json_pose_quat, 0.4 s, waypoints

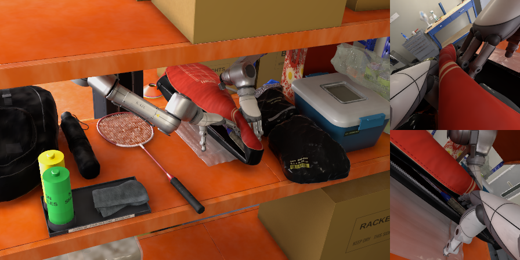R 664 -145 52, 19 16 -97, 27 94 21, 104, tips 9 -6 134, 26 136 123, 4 137 131, -15 134 123. L 701 -32 46, -2 -7 -100, -93 37 -1, 89, tips 10 1 135, 21 -104 136, 6 -105 135, -11 -101 132. Base. Camera 1612 -1270 1064, -57 61 -55, 70 71 5
{"right": {"position": [0.664, -0.145, 0.052], "rotation": [0.084, 0.148, 0.981, 0.096], "gripper": 0.104, "thumb": [0.009, -0.006, 0.134], "index": [0.026, 0.136, 0.123], "middle": [0.004, 0.137, 0.131], "ring": [-0.015, 0.134, 0.123]}, "left": {"position": [0.701, -0.032, 0.046], "rotation": [0.028, 0.559, -0.828, 0.023], "gripper": 0.089, "thumb": [0.010, 0.001, 0.135], "index": [0.021, -0.104, 0.136], "middle": [0.006, -0.105, 0.135], "ring": [-0.011, -0.101, 0.132]}, "base": [0.000, 0.000, 0.000]}

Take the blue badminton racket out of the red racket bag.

{"right": {"position": [0.665, -0.138, 0.047], "rotation": [0.080, 0.138, 0.984, 0.072], "thumb": [0.009, -0.007, 0.134], "index": [0.027, 0.139, 0.121], "middle": [0.006, 0.145, 0.127], "ring": [-0.015, 0.140, 0.120]}, "left": {"position": [0.698, -0.037, 0.044], "rotation": [0.027, 0.555, -0.831, 0.017], "gripper": 0.090, "thumb": [0.009, 0.002, 0.134], "index": [0.025, -0.104, 0.136], "middle": [0.007, -0.105, 0.135], "ring": [-0.011, -0.100, 0.132]}}
